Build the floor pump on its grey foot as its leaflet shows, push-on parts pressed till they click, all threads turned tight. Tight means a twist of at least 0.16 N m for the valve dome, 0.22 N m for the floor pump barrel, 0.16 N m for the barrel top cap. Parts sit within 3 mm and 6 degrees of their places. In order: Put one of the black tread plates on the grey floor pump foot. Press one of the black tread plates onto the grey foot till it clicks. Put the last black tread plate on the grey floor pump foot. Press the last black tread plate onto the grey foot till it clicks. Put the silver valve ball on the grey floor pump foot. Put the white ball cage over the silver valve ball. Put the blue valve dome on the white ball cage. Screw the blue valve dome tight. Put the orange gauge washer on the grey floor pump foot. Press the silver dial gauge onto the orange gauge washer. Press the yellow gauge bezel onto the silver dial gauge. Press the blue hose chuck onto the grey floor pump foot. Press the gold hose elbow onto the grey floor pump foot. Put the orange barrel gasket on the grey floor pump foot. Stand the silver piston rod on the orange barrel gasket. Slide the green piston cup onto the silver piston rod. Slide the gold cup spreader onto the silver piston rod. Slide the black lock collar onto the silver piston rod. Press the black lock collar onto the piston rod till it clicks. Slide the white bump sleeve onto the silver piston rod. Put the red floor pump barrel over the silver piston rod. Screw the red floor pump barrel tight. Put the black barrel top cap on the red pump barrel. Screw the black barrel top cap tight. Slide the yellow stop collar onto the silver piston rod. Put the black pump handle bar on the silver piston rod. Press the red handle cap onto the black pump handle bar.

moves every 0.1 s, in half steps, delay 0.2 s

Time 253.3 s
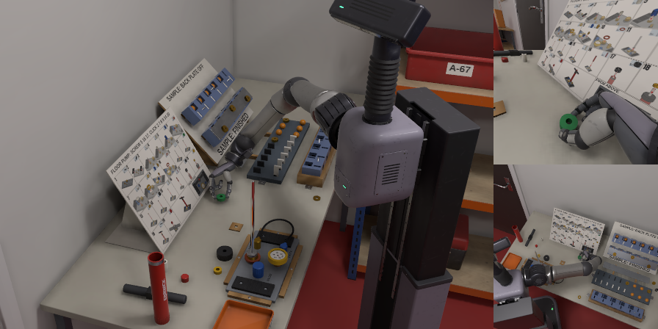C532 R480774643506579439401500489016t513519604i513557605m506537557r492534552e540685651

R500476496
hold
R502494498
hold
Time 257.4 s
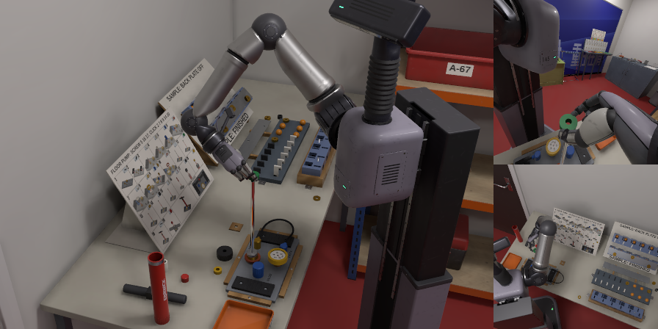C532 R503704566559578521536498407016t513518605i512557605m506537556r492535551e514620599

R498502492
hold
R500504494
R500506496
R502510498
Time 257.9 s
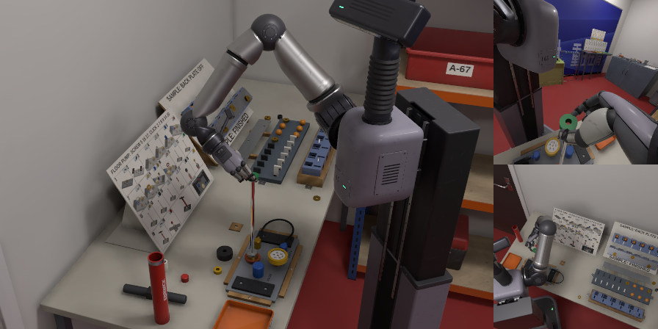C532 R503705566559578521536498407016t513518605i512557605m506537556r492535551e514621599

R502510498
R502512498
hold
R502506498
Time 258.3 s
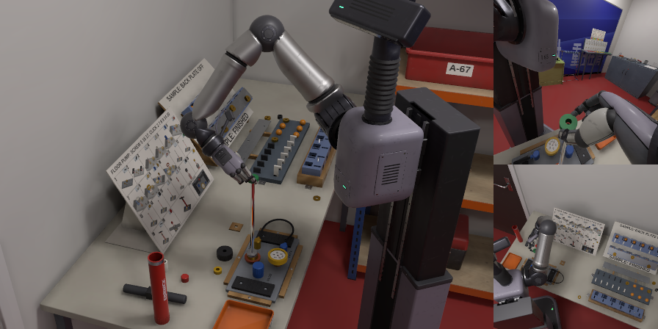C532 R503706566559578521536498407016t513518605i512557605m506537556r492535551e513621599

hold
hold
hold
R502500498502500502500
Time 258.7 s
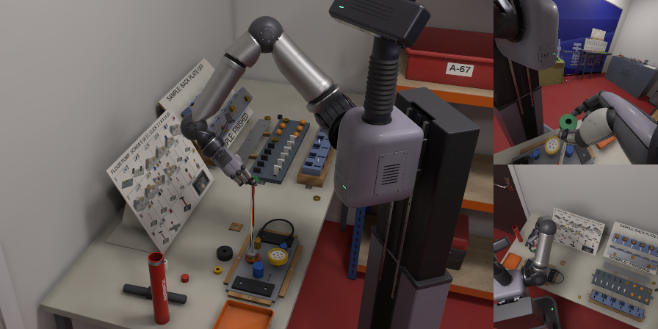C532 R503707566559578521536498407016t513518605i512557605m506537556r492535551e512622599

R500504498
R500512498
R502526498
R502544498
R502562498
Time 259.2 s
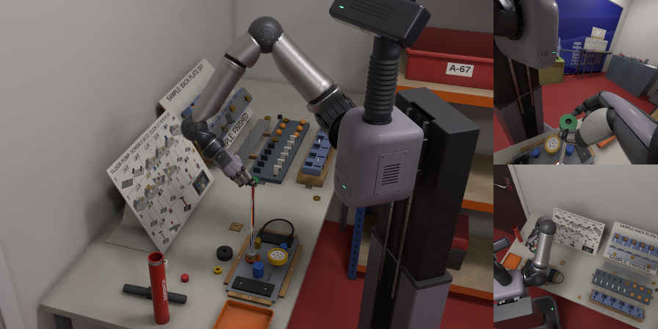C532 R503709566558578522536499407016t513518605i512557605m506537556r492535551e512622599

R500582498
R500600498
R502616498e441576481
R502628498
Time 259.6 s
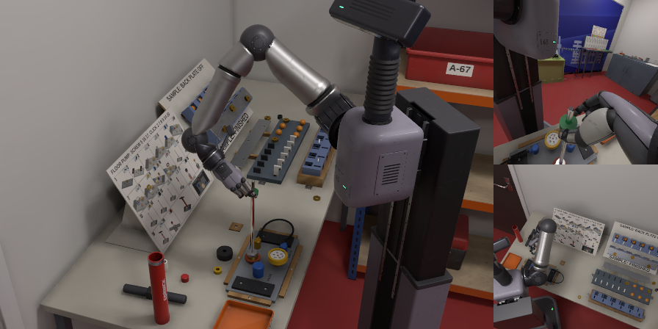C532 R503717566558578522536499407016t513518605i512557605m506537556r492535551e507627598

R502634498t500506499i501494499
R502636500t500507498i501493498
R502632500t500508498i501492498r500500499
R504624500t500508498m500500499
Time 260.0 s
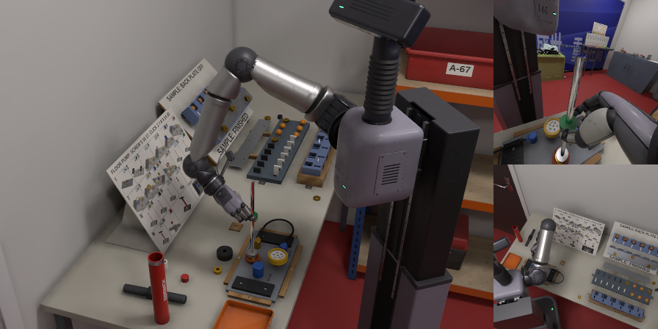C532 R503736565559578522536499407016t513518605i512557605m506537556r492535551e497640595

R504610500r500501498
R504592498
R502568498m500500499
R502546498
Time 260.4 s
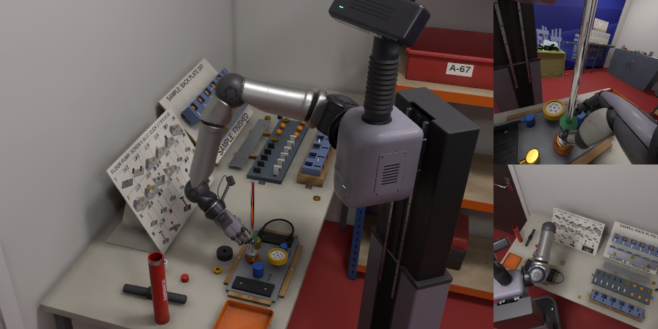C532 R503757566559578522536499407015t513519604i512557605m506537555r492535549e491657593

R502528498
Rt500506500i501494499
Rt500505500i501495499m500500501r500500501
Rm500500502
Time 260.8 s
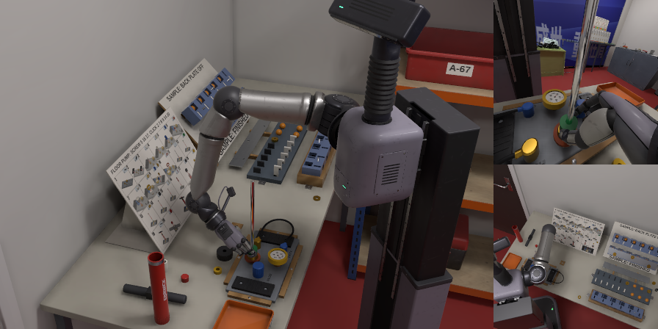C532 R503766566558578522536499407015t513519604i512557605m506537555r492536548e490666592

Rt501506499r500499502
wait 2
Rt500503500i500497500
Rt499500500i500499500r500501499
Rt500498500i500501500
Rt500497500i500503500
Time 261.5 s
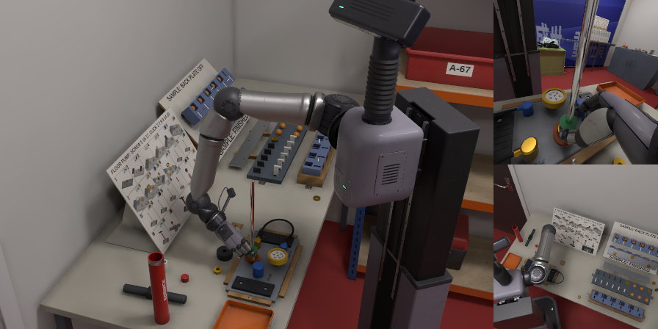C532 R503767566558578522536499407017t513518605i512558606m506537556r492535550e490666592

Rt500496500i500504500
Rt500493500i500508500m500500501r500499502
Ri500507500m500499503r500499503
Rt500497500m500499504r500499504
Rt500500499m499500504r500499504
hold
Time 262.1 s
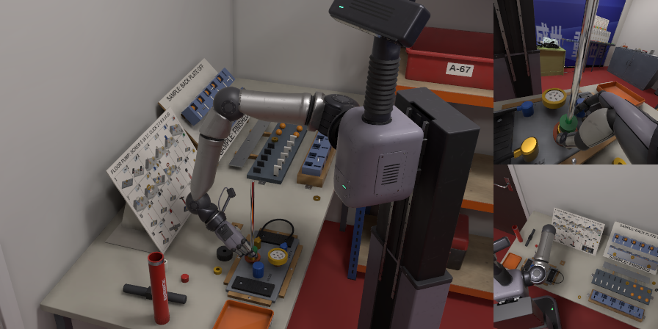C532 R503767566558578522536499407027t513511605i512565606m506537558r492535551e490666592

R492492496m500500502
R473480488
R455460481e501478482
R445434477
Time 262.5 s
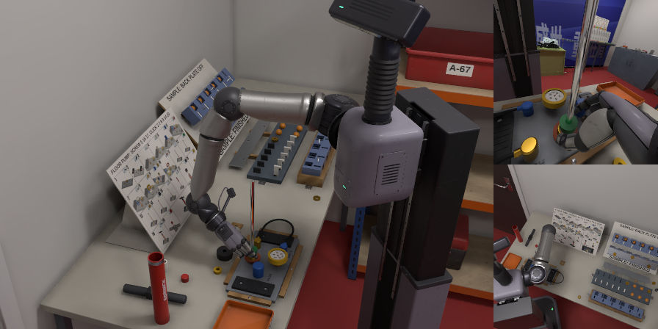C532 R503767566558578522536499407028t513511604i512567606m505537561r492534555e490666592

R453408479
R471386486
R486372493
R498364498
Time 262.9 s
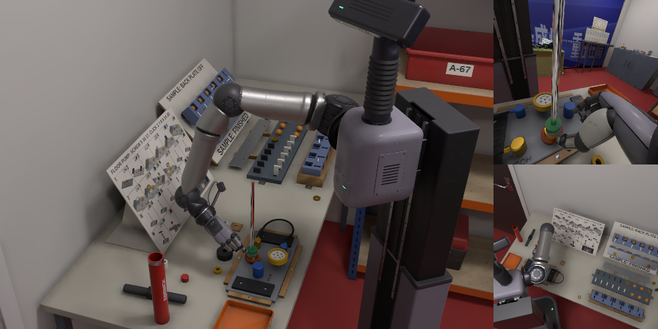C532 R495758563558579522536499407028t513511604i512567606m506536562r492534555e490661590

R502362498e541396512
R504362498
R502362498
R502362498
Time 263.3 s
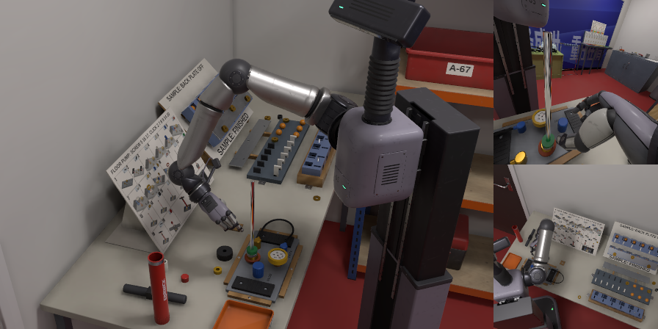C532 R493738562558579521536499407028t513511604i512567606m506536562r492534555e495645593

R502364498
R504372500
R504386500e550444507
R504408498
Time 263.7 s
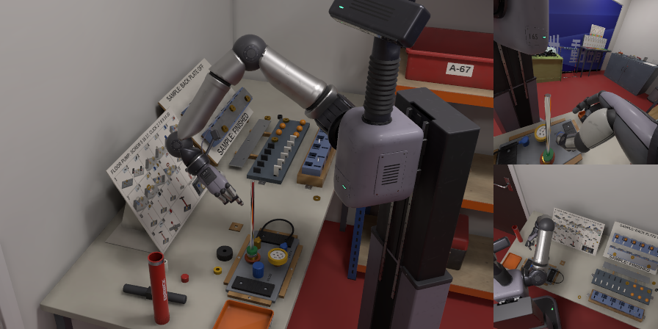C532 R493718562558579521536499407028t513511604i512567606m506536562r492534555e504631595

R502434498
hold
R502482498
hold
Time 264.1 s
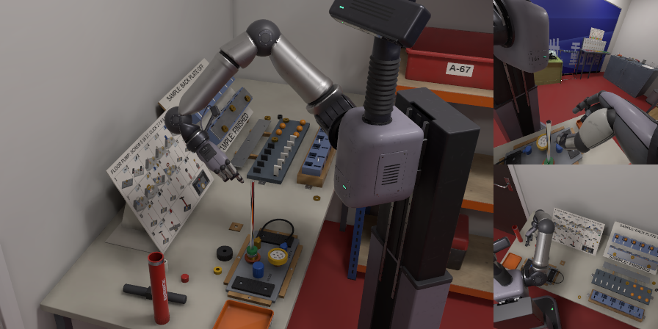C532 R493700562558579521536499407028t513511604i512567606m506536562r492534555e511623596

hold
hold
hold
B499508500
B497522500
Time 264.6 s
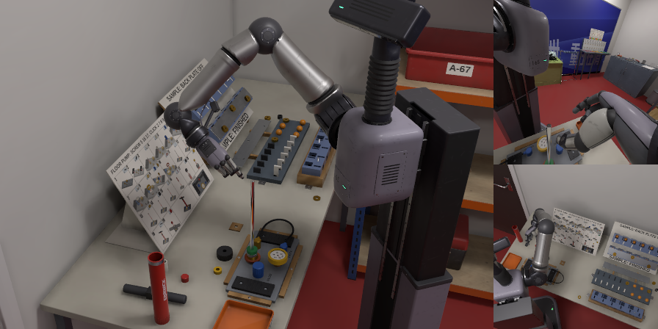C532 R493698562558579522536499407028t513511604i512567606m506536562r492534555e512622596

B495537500
R507496486 B493548500
B492554500
B492556500
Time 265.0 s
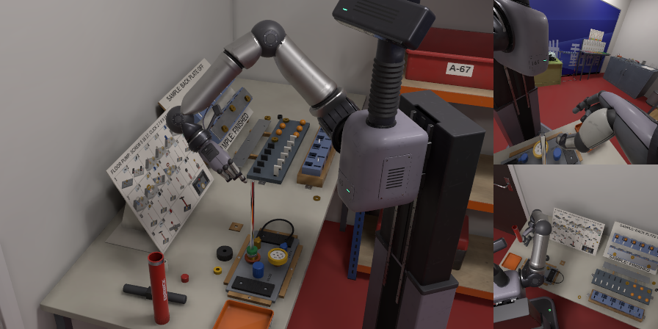C532 R495698558558578521536499407028t513511604i512567606m506536562r492534555e515622588

B492553500
B493545500
B495533500
B498519500
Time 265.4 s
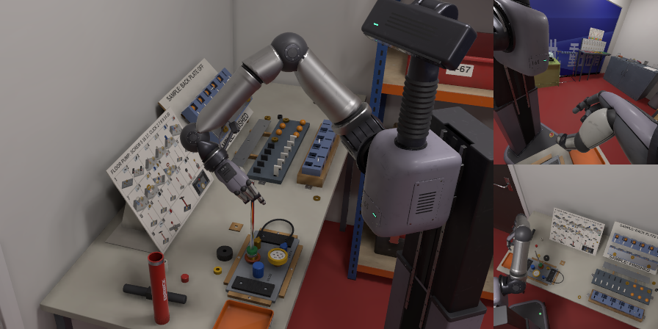C532 R506698534558579522536499407028t513511604i512567606m506536562r492534555e525622566

B499505500
B495493500
B489483500
B483475499
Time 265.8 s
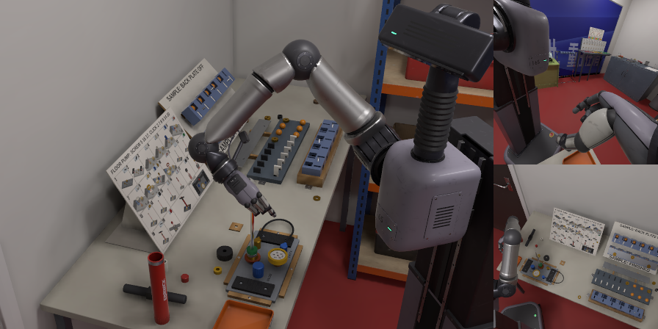C532 R511698522558579522536500407028t513511604i512567606m506536562r492534555e529622558

B478468499
B473461500
B469456500
B466451500
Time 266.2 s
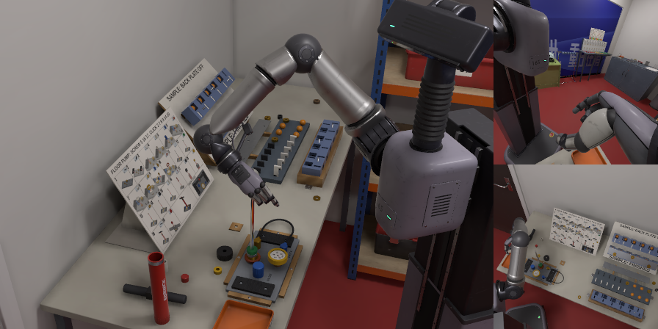C532 R514698532558578522536499407028t513511604i512567606m506536562r492534555e533622569

B463448500
B462446499
B462446499
B463447500
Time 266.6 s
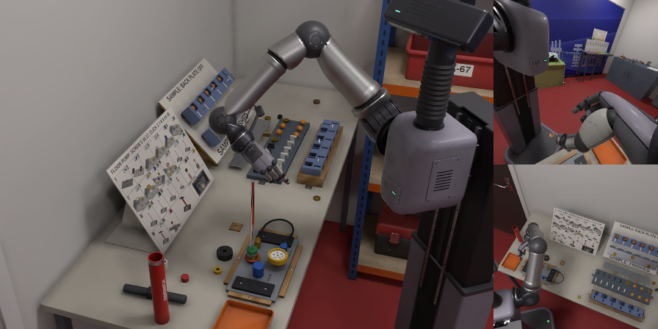C532 R523698559558578522536499407028t513511604i512567606m506536562r492534555e541622594

B464449500
B467453500
B471458500
B475464499
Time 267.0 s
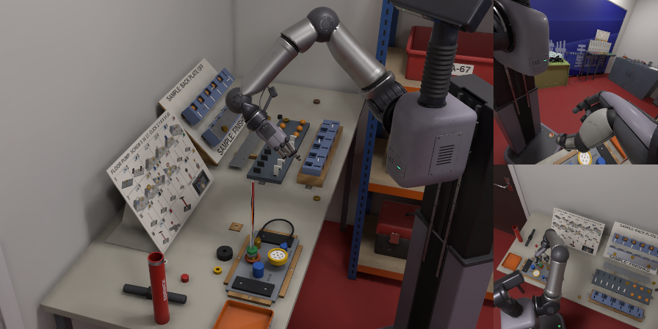C532 R531698584558579521535499407028t513511604i512567606m506536562r492534555e551622621

B480471499
B486479500
B492488500
B497494500
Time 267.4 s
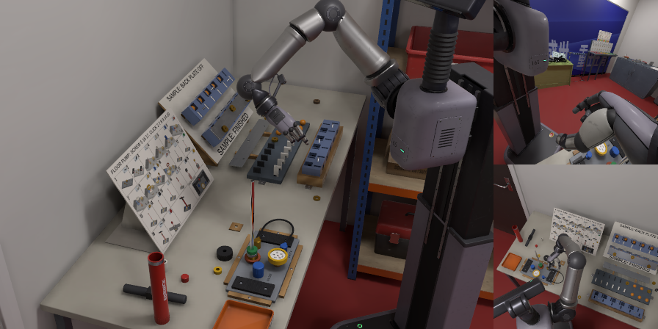C532 R539698606558579521535499406028t513511604i512567606m506536562r492534555e557622639

B501490500
B504476500
B506461500
B508450499
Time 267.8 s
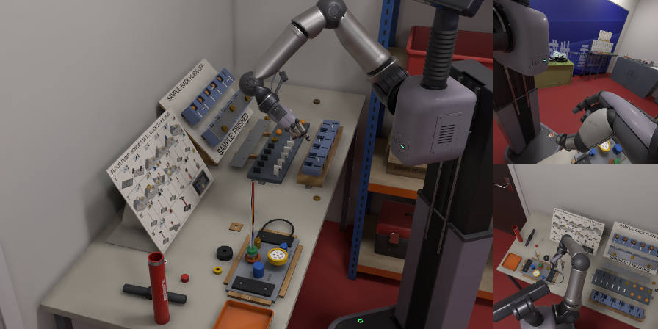C532 R540698609558579522535500406028t513511604i512567606m506536562r492534555e558622645

B509445499
B508445500
B507449500
B507458499
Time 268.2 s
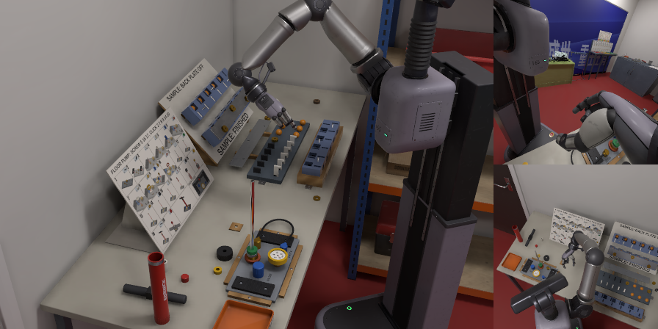C532 R532698626558579521535499406028t513511604i512567606m506536562r492534555e549622663

B505470499
B502485500
hold
hold
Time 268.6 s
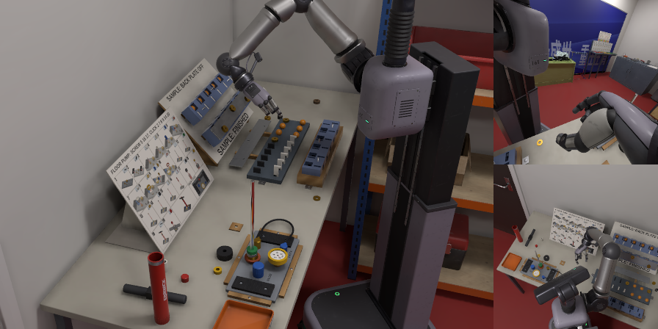C532 R523698647558578521535499406028t513511604i512567606m506536562r492534555e542622681

hold
hold
hold
hold
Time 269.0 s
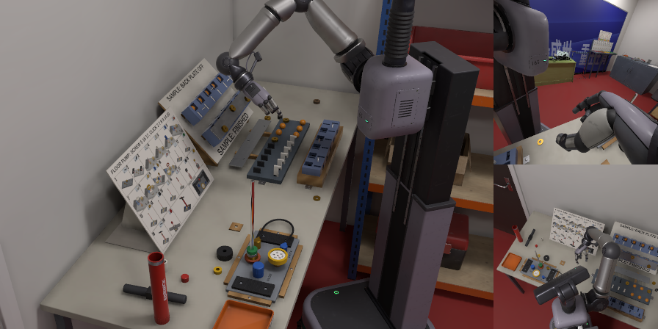C532 R523698646558579521535500406028t513511604i512567606m506536562r492534555e541622681

hold
hold
Rt500499501i500502500
Rt500493501i500508500
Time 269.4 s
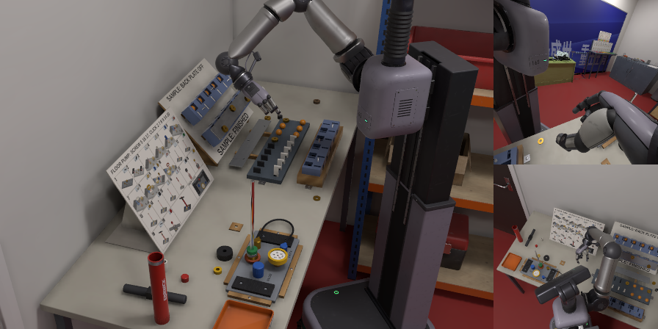C532 R523698647558578521535499406028t513511604i512567606m506536562r492534555e541622682

Rt500486501i500516500
Rt500482499i500518499
Rt500485498i501513498
hold
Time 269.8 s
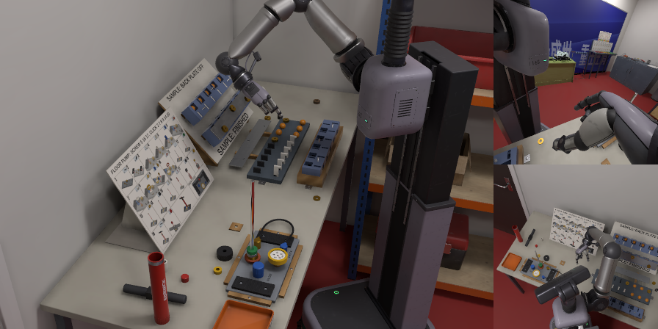C532 R523698647558578521535499406045t513501606i512580606m506536562r492534555e541622682

Ri500503499
hold
Rt500503501i500499500
R508514498500496500500t500510500i500491501
R518536497500488502500t500514495i500488496
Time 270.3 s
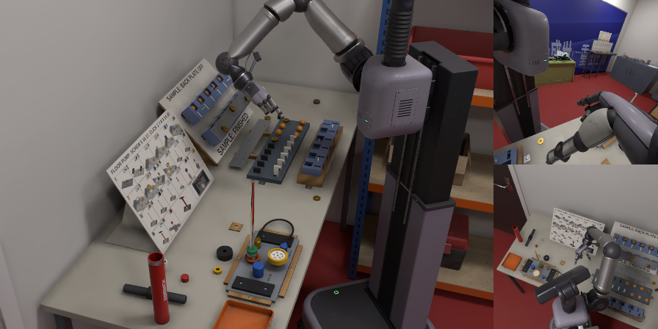C532 R523698647558578521535499406061t513489603i513589604m506536562r492534555e541622682

R530566496498480502500t500514489i500485488
R540592494498472504500t500510488i500490488
R548612493498466504500t500502499i500498499m500500499
R554622493496464506500t500500498i500499497m499500500
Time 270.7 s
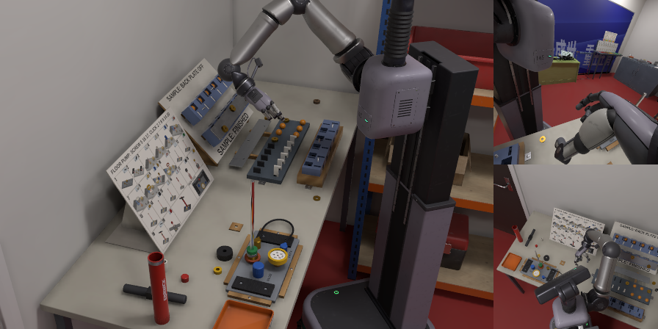C532 R525704647556579525541499409035t513506597i513572597m506536562r492534555e540623681

R556628493496462506500t500501499i500499499e452554457
R558628493496460506500t500505497i501495497m500500499r500500499
R558630495498460506500t500500498i500500498m501500500r500500501
R560630493496460506500t499500500i500500499r500500501
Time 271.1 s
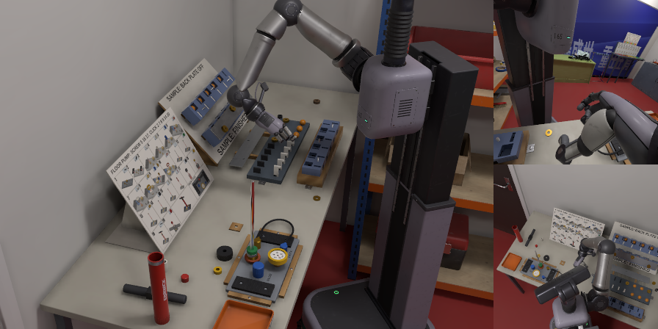C532 R532722647550580532556499417032t513508594i513570593m505536562r492534555e533631676

R560630493496460506500t499497500i499502499m500500501
R560630495496460506500t500500498
R566626494496460506500
R574620494496460506500e484588423
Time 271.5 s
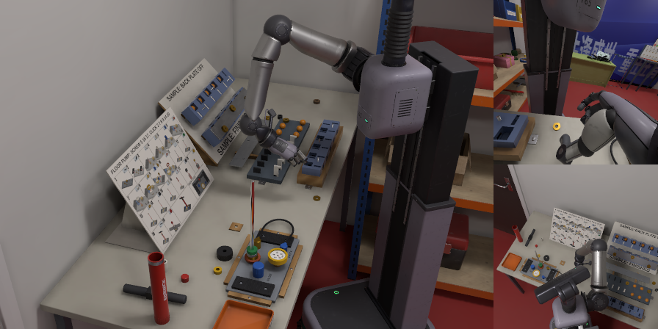C532 R541743646539582541573499432031t513509593i513569592m506536562r492534556e525643668

R582606495496462506500
R584592495496466504500
R568578496496474502500
R544568496
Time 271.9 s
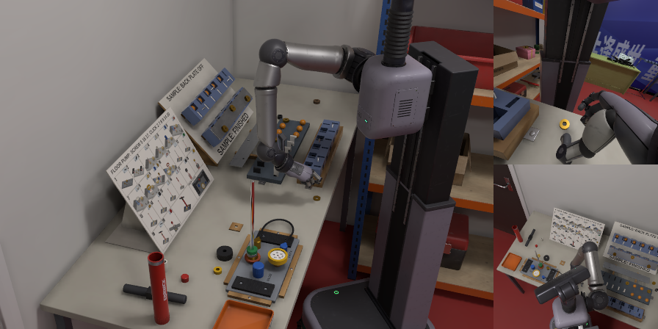C532 R553764646526584548588500452031t513509591i513570592m505536562r492534556e522657656

R522550497
R510532499
hold
hold
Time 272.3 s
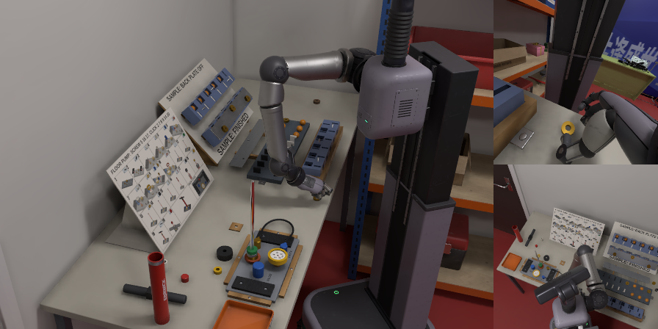C532 R560775645522585548591500460031t513509591i513570592m505536562r492534556e522667649

hold
hold
R502510502t500505500i501495500
R504520504
R504528504t500505500
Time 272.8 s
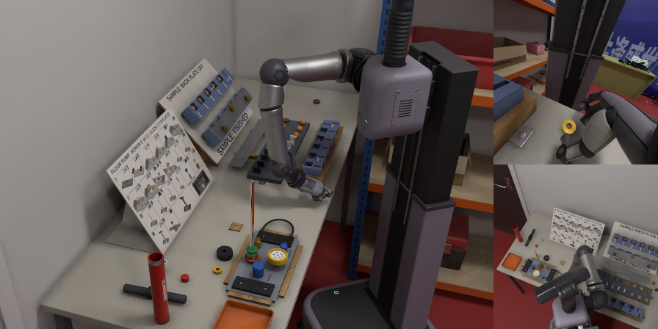C532 R560776646521585548592500460031t513509591i513570592m505536562r492534556e522669649

R502528502t500501499i500498499r500500499
R502522502t500503499i500496499m500500498r500500498
R502514500t500499500i500499500m500501500r500500499
Rt500502500i500497500m500500499
